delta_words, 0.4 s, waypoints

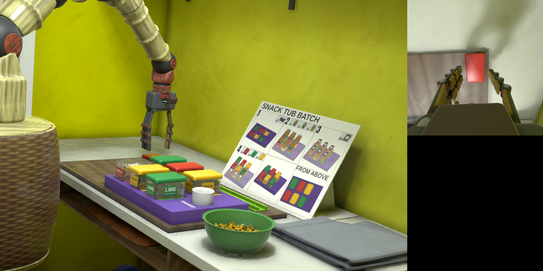R -115 461 2264, 0 100 0, 82 0 57, 69. Base. Camera 1314, 2 18 98, 100 -9 0

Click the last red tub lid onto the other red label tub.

R right 1 down 35 away 2 tipaway 0 close 23 B500500500
